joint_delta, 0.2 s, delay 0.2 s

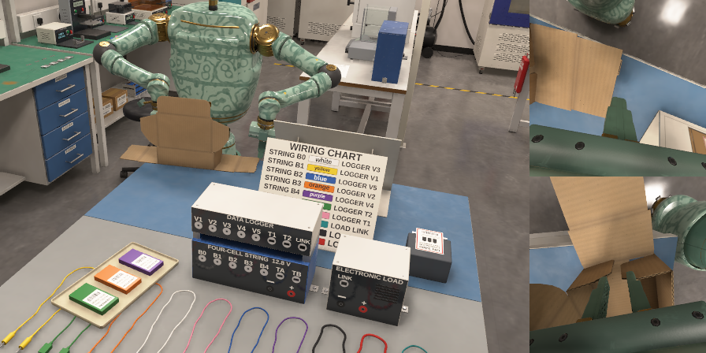R joints 86 23 -100 99 103 -88 6, 439 -53 77, 2 6 -100, -99 -14 -3, 27. L joints 54 69 -68 114 100 -89 77, 389 329 56, 1 -10 -99, -14 98 -10, 0. Torso joints 352. Base. Camera 2103 803 893, -86 -23 -46, -28 96 5

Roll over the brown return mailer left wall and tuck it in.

R491499497493493505493502 L515447460491449403599500 B500500500
